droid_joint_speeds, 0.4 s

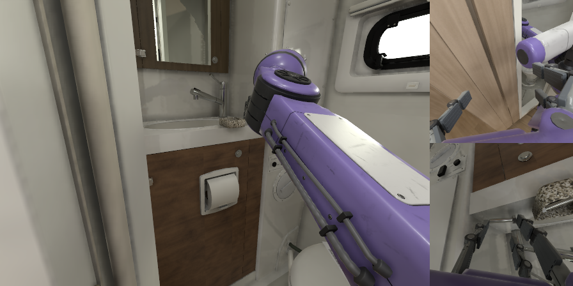R joints 153 44 97 42 105 68 156, 868 -573 44, 75 -16 -65, 43 86 28, 55. L joints 55 91 82 127 -43 97 29, 307 226 132, 55 -70 -45, -78 -62 0, 128. Torso joints 176. Camera 259 -45 129, 84 -47 -26, -48 -88 0

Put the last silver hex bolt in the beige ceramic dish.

[0.14, 0.24, 0.08, -0.41, 0.05, 0.34, -0.38, 0.60, 0.00, 0.00, 0.00, 0.00, 0.00, 0.00, 0.00, 0.00, 0.000]
